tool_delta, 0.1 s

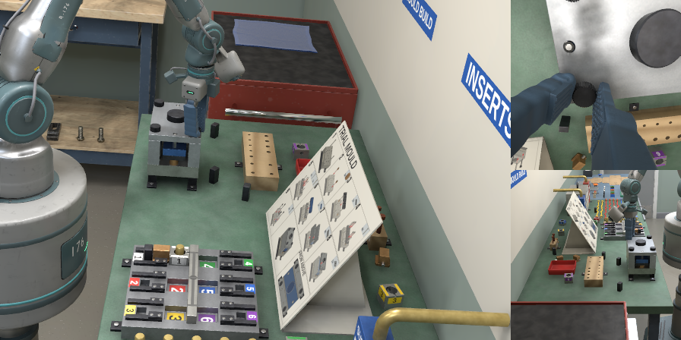R -56 813 1672, 1 100 9, 31 -8 95, 24. Base. Camera 967, 5 48 88, 99 -11 0

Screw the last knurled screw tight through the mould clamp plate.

R495497503500495549477 B500500500
